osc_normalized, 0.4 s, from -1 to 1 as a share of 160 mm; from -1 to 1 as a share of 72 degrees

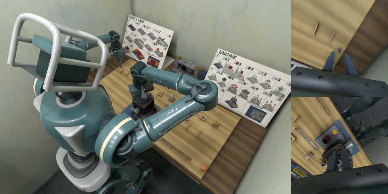R 314 -52 206, 0 1 -100, -91 40 0, 12. L 557 411 72, 0 0 -100, -26 97 0, 28. Base. Camera -92 -494 947, 45 46 -77, 66 -75 -7

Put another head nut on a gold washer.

[0.000, 0.000, 0.000, -0.002, 0.008, -0.698, 1.00, 0.000, 0.000, 0.000, 0.000, 0.000, 0.000, 0.50, 0.000, 0.000, 0.000]
